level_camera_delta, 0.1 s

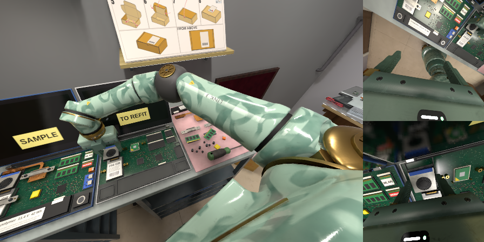R -296 451 261, 0 100 0, 94 0 34, 62. L -415 206 10, 0 100 0, 81 0 59, 110. Base. Head -36 46. Camera 478, 0 72 69, 100 0 0

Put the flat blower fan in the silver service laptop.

R500499501500500500511 L500500500 B500500500 E501500
